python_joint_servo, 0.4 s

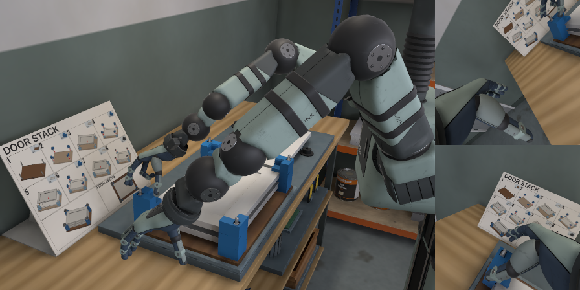R joints 116 -6 42 72 31 4 24, 651 61 164, 14 45 -88, 96 -28 1, 72, tips 12 -3 104, 19 83 105, 5 81 105, -8 32 69. L joints 155 20 -25 109 -16 -10 -32, 509 375 216, 0 0 -100, -99 11 0, 81, tips 13 10 103, 18 -89 104, 3 -90 105, -11 -90 102. Torso joints 705. Base. Camera 294 988 716, 16 -90 -41, -98 -19 3
right.servo_j([2.031, -0.112, 0.732, 1.255, 0.536, 0.071, 0.415])
right.gripper.move(0.072)
right.move_thumb(0.012, -0.003, 0.104)
right.move_index(0.019, 0.083, 0.105)
right.move_middle(0.005, 0.081, 0.105)
right.move_ring(-0.008, 0.032, 0.069)
left.servo_j([2.711, 0.353, -0.431, 1.897, -0.285, -0.178, -0.555])
left.gripper.move(0.081)
left.move_thumb(0.013, 0.010, 0.103)
left.move_index(0.018, -0.089, 0.104)
left.move_middle(0.003, -0.090, 0.105)
left.move_ring(-0.011, -0.090, 0.102)
torso.move(0.705)
base.move(0.000, 0.000, 0.000)

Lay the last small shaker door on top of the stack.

right.gripper.move(0.081)
right.move_thumb(0.012, -0.010, 0.103)
right.move_index(0.018, 0.089, 0.104)
right.move_middle(0.004, 0.090, 0.105)
right.move_ring(-0.010, 0.085, 0.103)
left.move_thumb(0.013, 0.010, 0.104)
left.move_index(0.017, -0.089, 0.105)
